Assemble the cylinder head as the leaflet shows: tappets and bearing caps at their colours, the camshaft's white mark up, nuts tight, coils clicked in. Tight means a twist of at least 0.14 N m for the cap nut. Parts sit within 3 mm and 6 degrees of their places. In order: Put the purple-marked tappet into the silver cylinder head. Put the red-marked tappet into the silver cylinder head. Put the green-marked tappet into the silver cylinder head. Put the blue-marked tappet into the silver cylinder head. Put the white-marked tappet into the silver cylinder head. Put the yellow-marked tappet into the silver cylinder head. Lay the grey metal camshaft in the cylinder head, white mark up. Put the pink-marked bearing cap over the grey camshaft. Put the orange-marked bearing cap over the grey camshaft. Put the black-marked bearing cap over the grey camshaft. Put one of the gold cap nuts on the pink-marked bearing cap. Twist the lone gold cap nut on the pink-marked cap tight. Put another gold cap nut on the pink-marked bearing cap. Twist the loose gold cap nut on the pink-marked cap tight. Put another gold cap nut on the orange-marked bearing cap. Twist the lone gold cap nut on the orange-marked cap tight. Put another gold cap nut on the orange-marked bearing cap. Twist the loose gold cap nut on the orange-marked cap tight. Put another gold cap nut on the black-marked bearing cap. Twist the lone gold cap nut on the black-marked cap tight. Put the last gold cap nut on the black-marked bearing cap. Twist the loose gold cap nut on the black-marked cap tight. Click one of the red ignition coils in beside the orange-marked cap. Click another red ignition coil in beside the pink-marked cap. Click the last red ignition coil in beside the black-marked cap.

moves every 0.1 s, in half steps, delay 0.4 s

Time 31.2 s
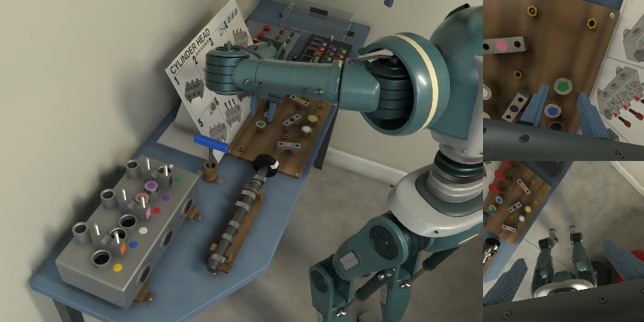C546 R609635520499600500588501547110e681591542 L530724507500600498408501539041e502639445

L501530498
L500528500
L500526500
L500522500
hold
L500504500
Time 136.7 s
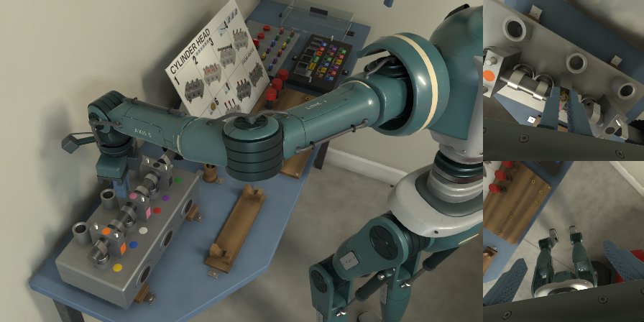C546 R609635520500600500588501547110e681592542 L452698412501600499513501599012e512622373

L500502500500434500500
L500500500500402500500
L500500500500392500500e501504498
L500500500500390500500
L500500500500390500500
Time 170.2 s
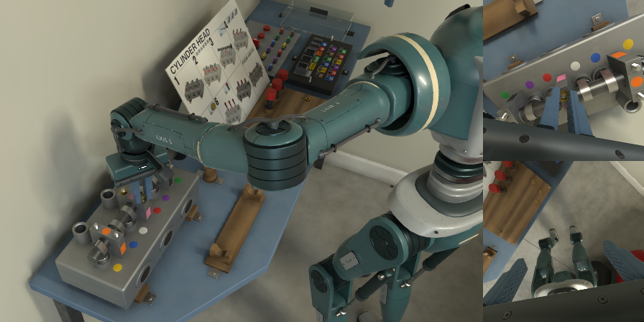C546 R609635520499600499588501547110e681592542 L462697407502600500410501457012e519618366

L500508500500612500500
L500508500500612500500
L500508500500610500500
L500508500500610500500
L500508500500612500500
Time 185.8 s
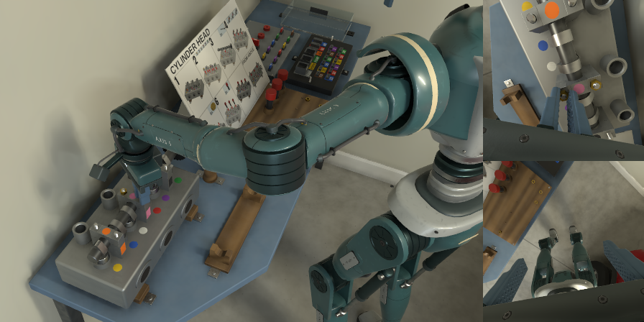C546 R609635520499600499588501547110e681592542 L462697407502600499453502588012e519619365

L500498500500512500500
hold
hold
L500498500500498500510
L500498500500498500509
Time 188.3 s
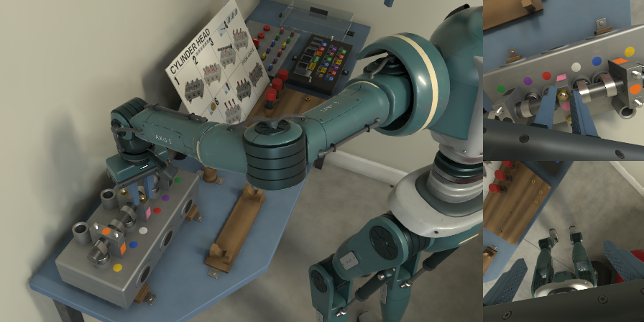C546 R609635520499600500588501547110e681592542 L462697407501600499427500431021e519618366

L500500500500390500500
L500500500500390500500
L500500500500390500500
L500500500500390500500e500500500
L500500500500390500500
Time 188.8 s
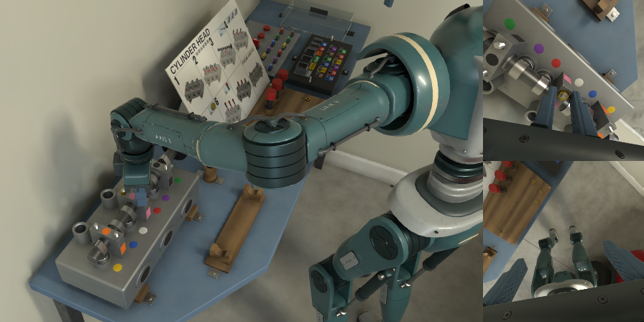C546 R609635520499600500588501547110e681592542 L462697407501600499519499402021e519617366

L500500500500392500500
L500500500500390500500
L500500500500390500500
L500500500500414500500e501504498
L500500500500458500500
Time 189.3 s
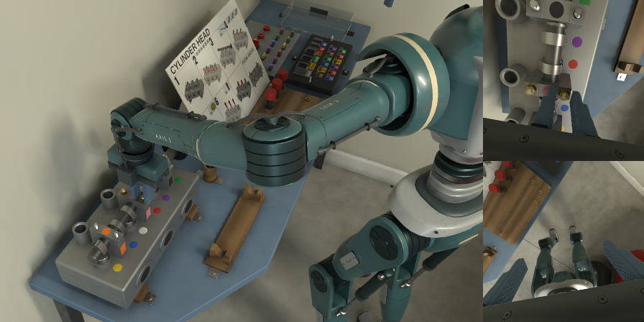C546 R609635520499600499588501547110e681592542 L462697407501600499593498464021e519616366

hold
hold
L500500500500500500479
hold
hold
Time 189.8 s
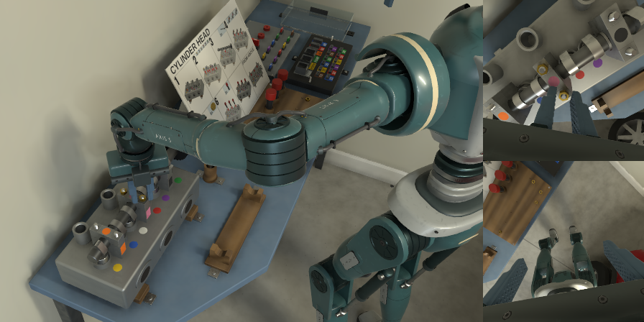C546 R609635520499600500588501547110e681592542 L462697407501600499595499532021e519616366

hold
hold
hold
L500500500500524500500
L500500500500568500500
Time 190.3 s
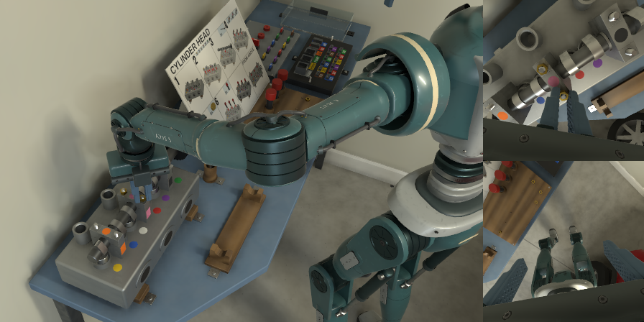C546 R609635520499600499588501547110e681592542 L462697407501600499595499532012e519616366

L500500500500598500500
L500500500500608500500
L500500500500610500500
L500500500500610500500
L498500499500608500500e501508498
L498500499500610500500
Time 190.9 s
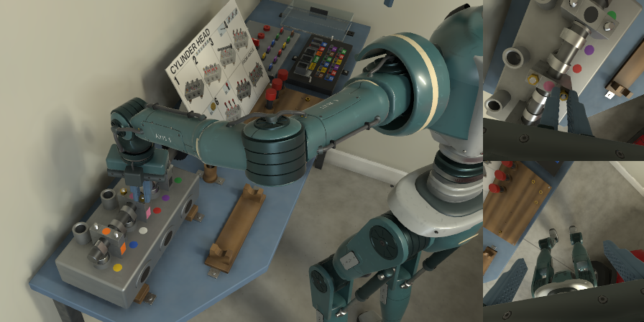C546 R609635520499600499588501547110e681592542 L463697407502600499598498481012e519616366

L498500499500610500500
L498500499500610500500
L500500500500610500500
L500500500500608500500e501506498
L500498500500610500500
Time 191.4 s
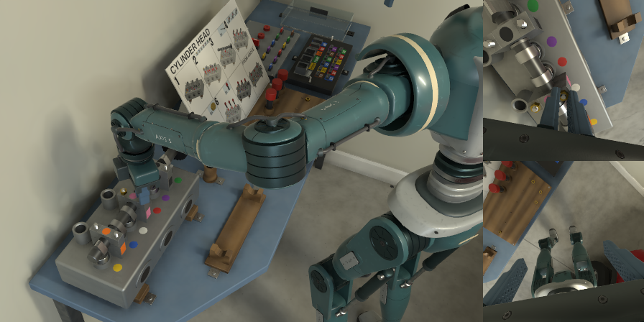C546 R609635520499600499588501547110e681592542 L463697407502600499536498407012e519617366

L500498500500610500500
L500498500500610500500
L500498500500610500500
L500498500500610500500e501506498
L500498500500610500500
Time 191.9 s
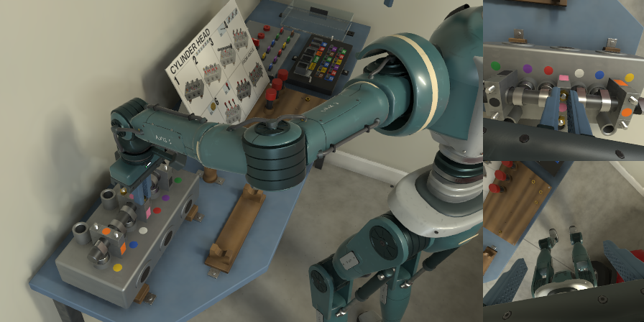C546 R609635520499600500588501547110e681592542 L463697407501600499440500420012e519618366

L500498500500608500500
L500498500500610500500
L500498500500610500500e501508498
L500498500500608500500
L500498500500610500500
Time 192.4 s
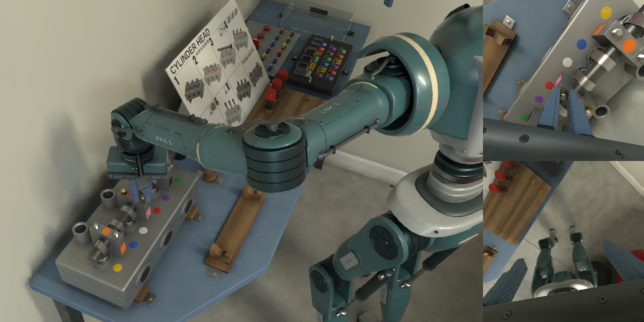C546 R609635520499600500588501547110e681592542 L462698407501600499400501507012e519618365

L500498500500610500500
L500498500500610500500
L500498500500610500500e501508498
L500498500500586500500
L500498500500542500500
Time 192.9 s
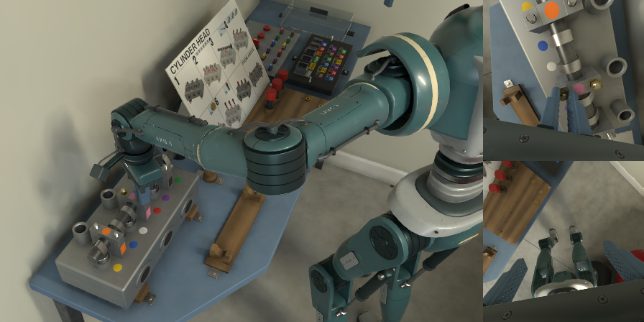C546 R609635520499600499588501547110e681592542 L462698407501600499453501588012e519619365

hold
hold
L500498500500500500510
L500498500500500500509
hold
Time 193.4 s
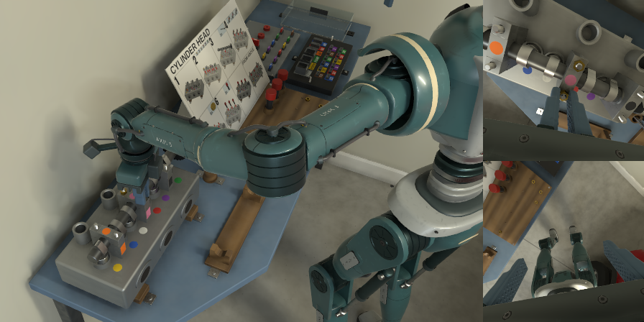C546 R609635520499600500588501547110e681592542 L462698407501600499520501598012e519620365

hold
L500500500500492500500
L500500500500456500500
L500500500500416500500
L500500500500396500500
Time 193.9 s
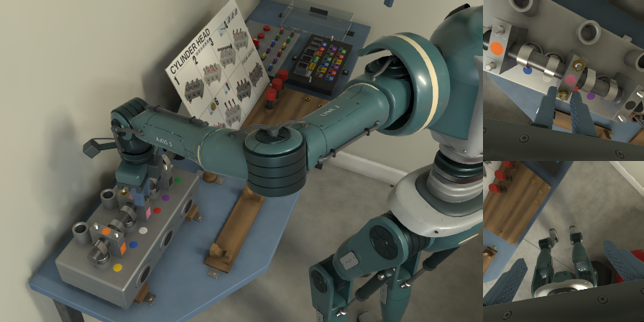C546 R609635520499600500588501547110e681592542 L462697407501600499520501598021e519620365

L500500500500390500500
L500500500500390500500e500500500
L500500500500390500500
L500500500500390500500
L500500500500390500500
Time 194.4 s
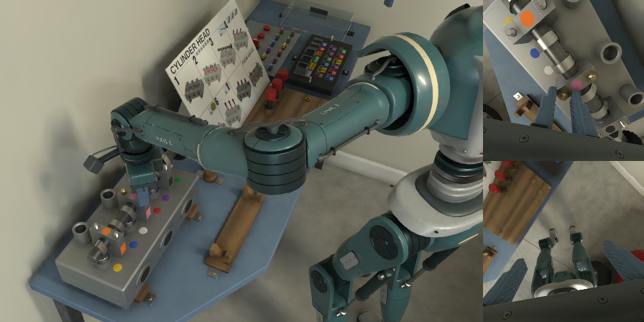C546 R609635520499600499588501547110e681592542 L462697407501600499460501592021e519619365

L500500500500390500500e500500500
L500500500501390498500
L500500500501390498500
L500500500500392500500
L500500500500390500500e500500500
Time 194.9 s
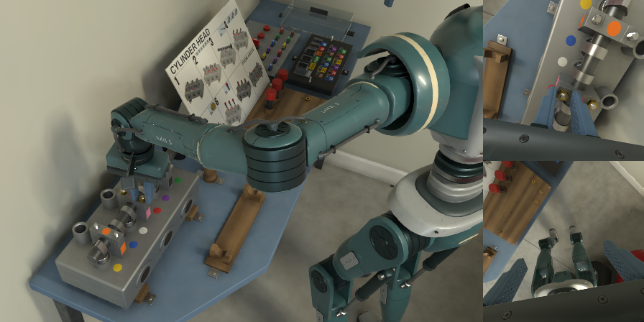C546 R609635520499600500588501547110e681592542 L462697407501600499401501515021e519618365

L500500500500390500500
L500500500500390500500
L500500500500390500500
L500500500500390500500
L500500500500390500500e500500500
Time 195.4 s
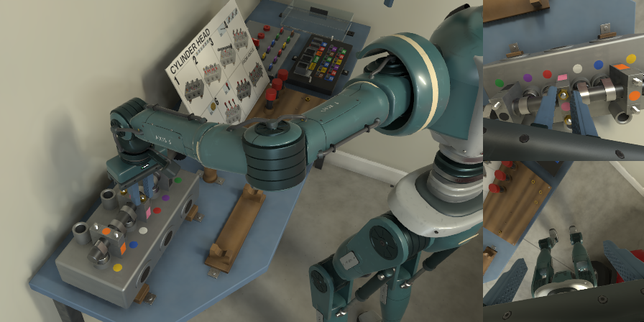C546 R609635520499600499588501547110e681592542 L462697407502600499435501424021e519618366

L500500500500390500500
L500500500500392500500
L500500500500390500500
L500500500500390500500e500500500
L500500500500390500500
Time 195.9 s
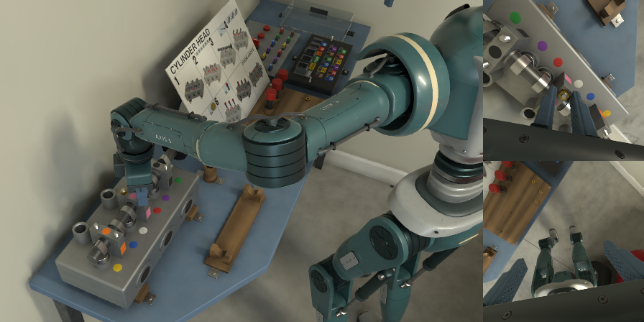C546 R609635520499600499588501547110e681592542 L462697407501600499529499404021e519617366

L500500500500390500500
L500500500500390500500
L500500500500398500500
L500500500500436500500e501504498
L500500500500474500500
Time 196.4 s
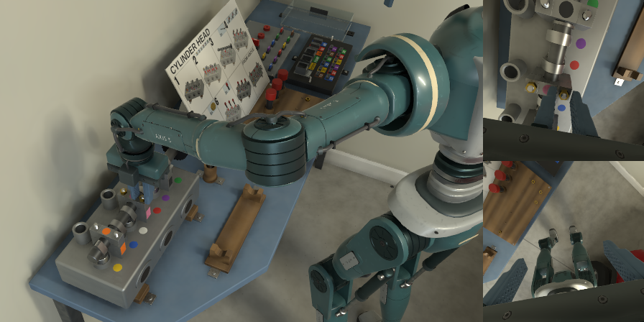C546 R609635520499600500588501547110e681592542 L462697407501600499596498473021e519616366

hold
L500500500500500500479
hold
hold
hold
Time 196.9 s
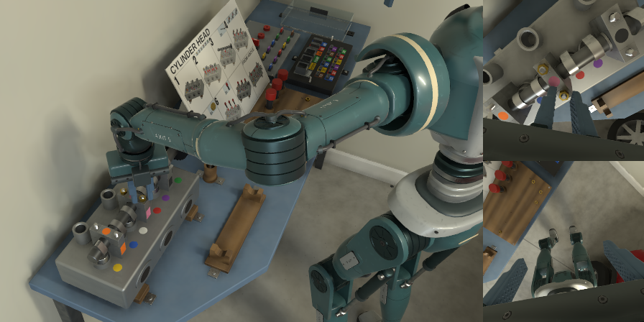C546 R609635520499600500588501547110e681592542 L462697407501600499595499532021e519616366

L500500500500508500500
L500500500500548500500
L500500500500588500500
L500500500500608500500
L500500500500612500500
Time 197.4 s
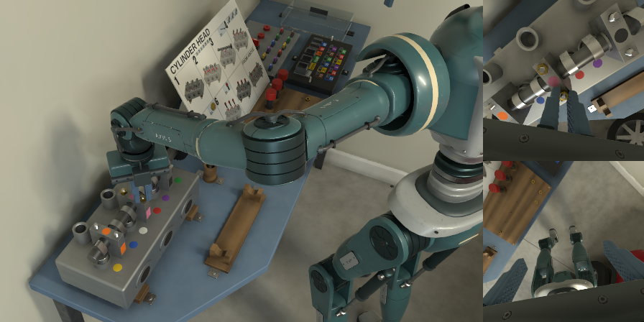C546 R609635520499600499588501547110e681592542 L462697407502600499595499532012e519616366

L498500499500614500500
L498500499500614500500e501506498
L498500499500614500500
L498500499500614500500
L498500499500614500500
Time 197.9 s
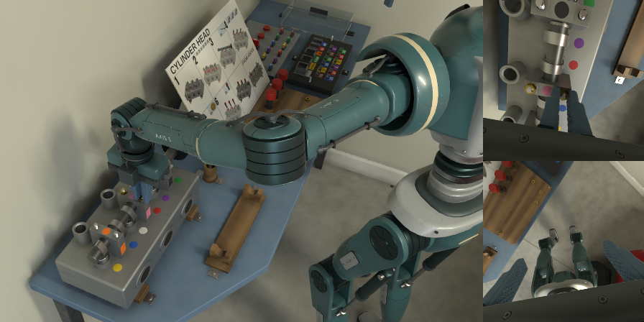C546 R609635520499600499588501547110e681592542 L463697407502600499587498450012e519616366

L498500499500614500500e501508498
L498500499500614500500
L498498499500612500500
L498498499500612500500
L498498499500614500500
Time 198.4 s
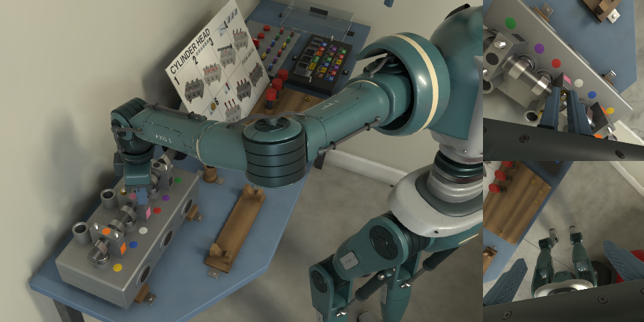C546 R609635520499600500588501547110e681592542 L463697407502600499501499400012e519617366

L498498499502614501500e504508495
L500498500502614501500
L500498500500612500500
L500498500500612500500
L500498500500614500500
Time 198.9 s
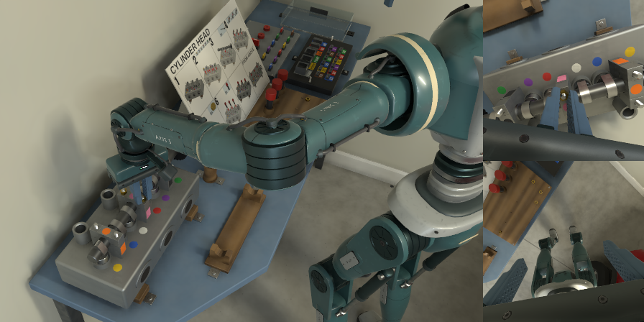C546 R609635520499600499588501547110e681592542 L463697407502600499414501449012e519618366

L500498500500616500500
L500498500500614500500e501508498
L500498500500606500500
L500498500502568501500
L500498500502528501500
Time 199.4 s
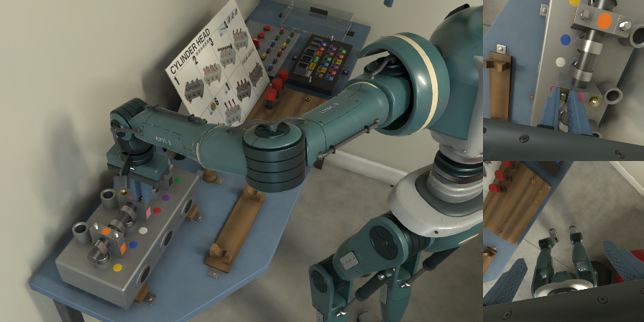C546 R609635520499600500588501547110e681592542 L462698407502600499412502548012e519619365

L502498501500508500500
hold
L502498501500502500511
hold
hold
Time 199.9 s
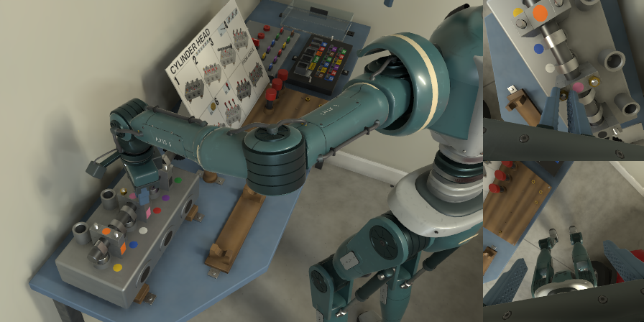C546 R609635520499600499588501547110e681592542 L462698407502600500455501589012e519619365

hold
hold
hold
hold
hold
L500502500
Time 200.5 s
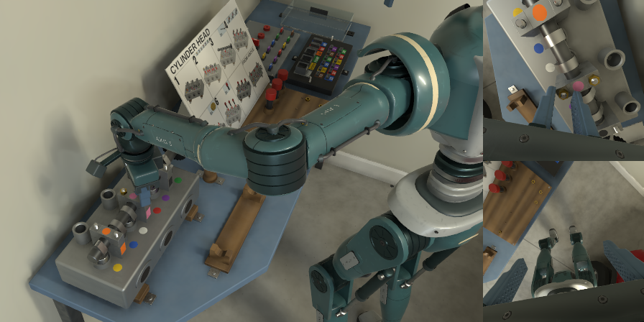C546 R609635520499600499588501547110e681592542 L463697407502600499456501590023e519619365

hold
L500502500
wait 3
L497488501500498500500
L493476502500494500500
L485478506500484500500
L475488511500474500500
L470498513500468500500
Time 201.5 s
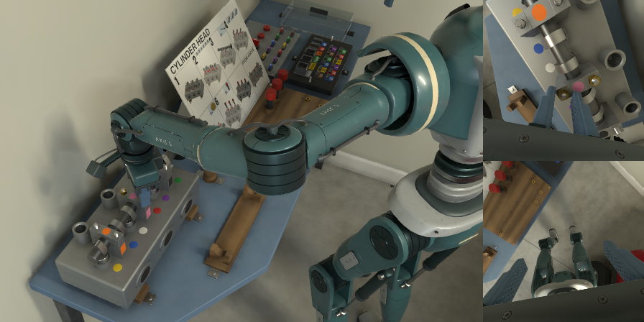C546 R609635520499600500588501547110e681592542 L463698407502600499456501590023e519619365

L468502512500466500500
L470506513500466500500
L473510512500468500500
L480516508500476500500
L490520503499484502500
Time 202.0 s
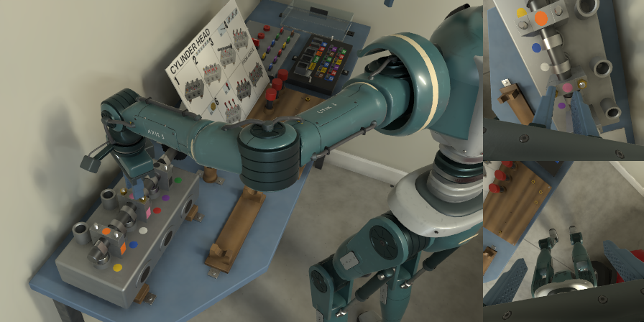C546 R609635520499600500588501547110e681592542 L458694409502600500441501581023e517620368

L496514501499492502500
L500504500
hold
L500500500500500500477
hold
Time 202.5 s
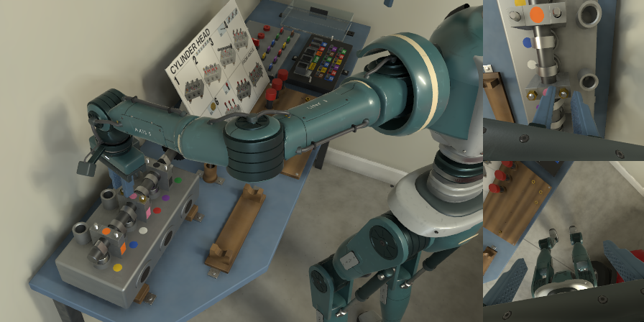C546 R609635520499600500588501547110e681592542 L452697412501600500423501564023e512622373

hold
hold
hold
hold
L500500500500506500500
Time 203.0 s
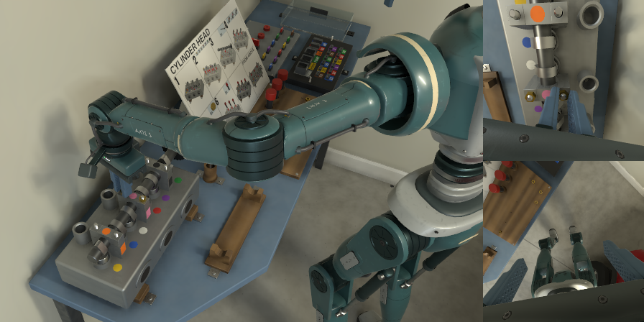C546 R609635520499600500588501547110e681592542 L452698411501600499422501563013e512622373

L500500500500534500500
L500500500500558500500
L500500500500546500500
hold
hold
hold
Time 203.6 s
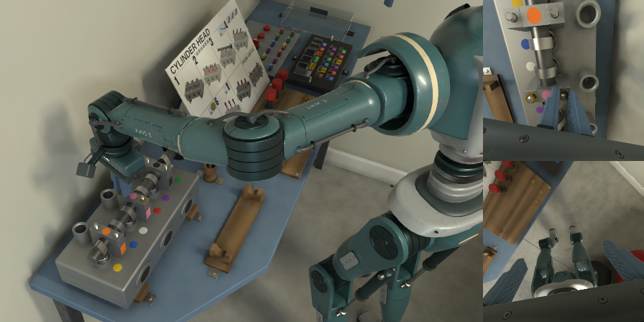C546 R609635520499600500588501547110e681592542 L452698411501600499429501570012e512622373

L500500500500502500511
hold
hold
hold
hold
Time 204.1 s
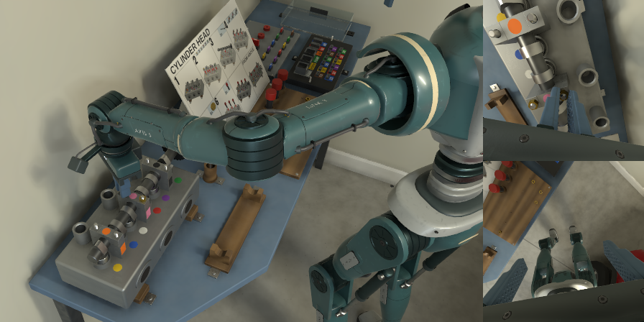C546 R609635520499600500588501547110e681592542 L452698411501600499443501582012e512622373

hold
L500484500
L501466503
L510454508500496500500
L522452516500490500500e512500485
L543468534500478500500e512502485
L562486549500470500500
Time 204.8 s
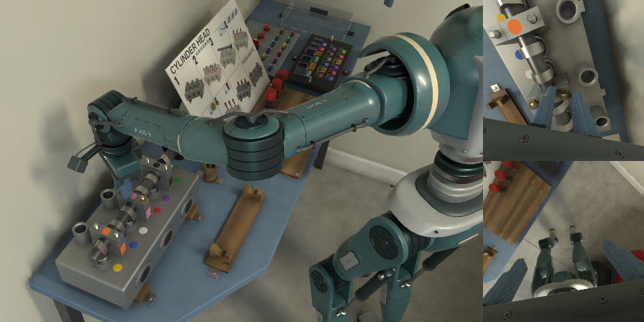C546 R609635520499600500588501547110e681592542 L452697412501600499444501583023e512622373

L570502556500466500500
L573508559501464498500
L575510559501462498500
L574510557501462498500
L573510559500462500500
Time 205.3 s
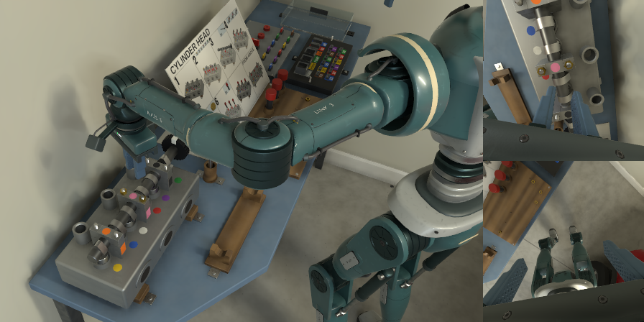C546 R609635520500600499588501547110e681592542 L460687418501600499433501574023e515621369

L573510559500462500500
L573512559501464498500
L573512559501464498500
L571514558501462498500
L570518556500462500500
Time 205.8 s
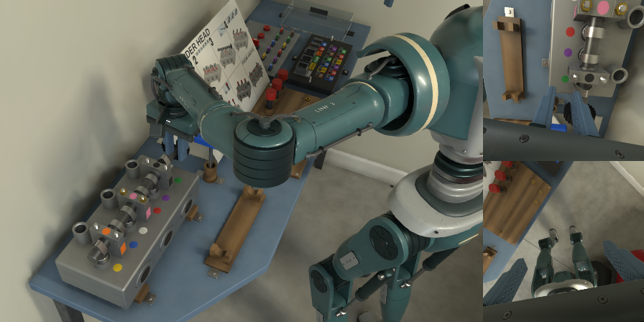C546 R609635520499600500588501547110e681592542 L480690434501600499412501548023e515620370

L568524555500462500500
L569530553501464498500
L567536552501464498500
L565538552500462500500
L563542551500462500500
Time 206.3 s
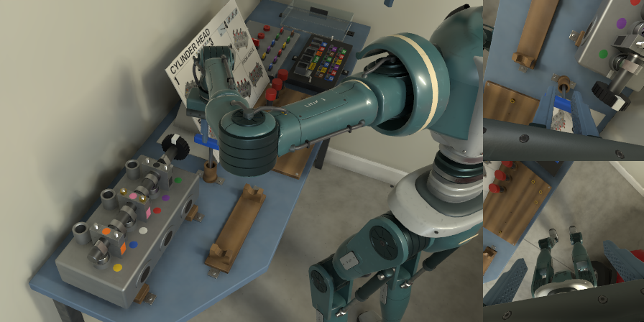C546 R609635520499600500588501547110e681592542 L499693449501600499401501516023e509622377

L562548549500464500500e475530567
L560552548500464500500e479532573
L557554549502462501500e484534577
L558556547501462498500e491542575
L557556545501464498500e497546571
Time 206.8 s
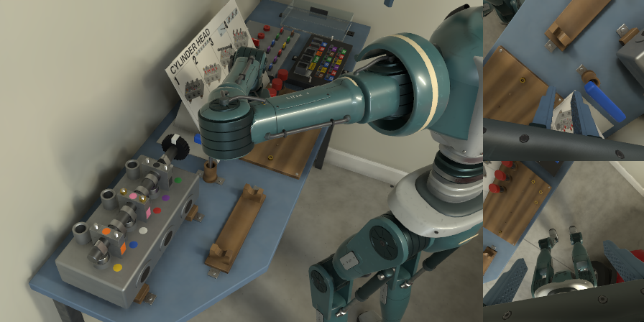C546 R609635520499600500588501547110e681592542 L516703463500600498402500482023e502630392

L547560535500468500500e502544562
L533560526502476501500
L518550515502484501500
L507536504500492500500
L500518500
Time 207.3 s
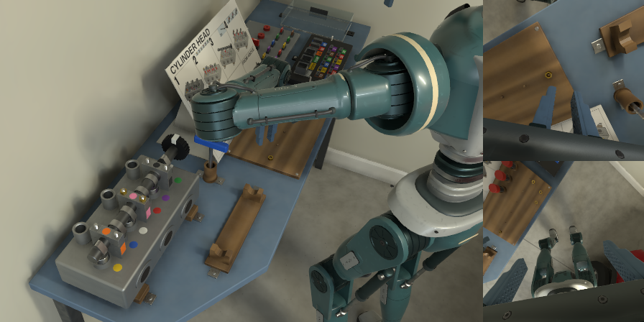C546 R609635520499600500588501547110e681592542 L532717475501600498413500451023e498640412

hold
L500500500
hold
L500502500
L501510498
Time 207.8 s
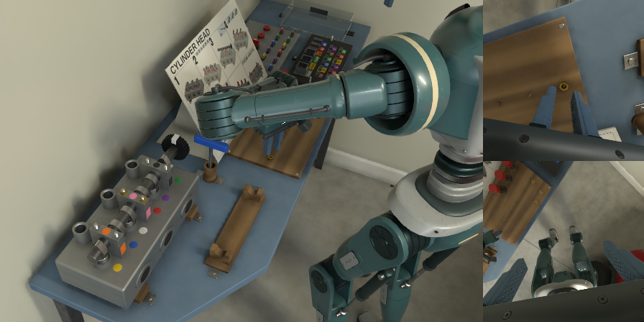C546 R609635520499600500588501547110e681592542 L537729479500600498420499440023e500647420

L501518498
L501524498
L501524498
L503522499
L500518500
L499512502
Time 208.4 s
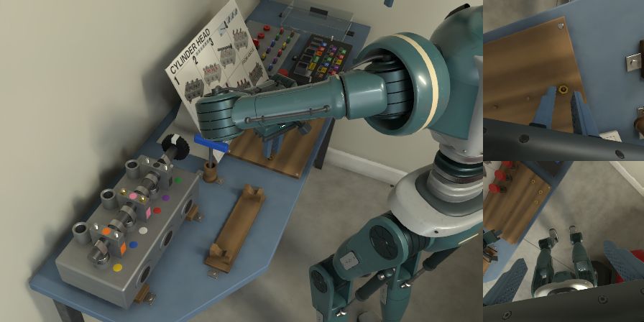C546 R609635520499600499588501547110e681592542 L537731478500600499420499440023e500648420

hold
hold
L500500500500500500477
hold
hold
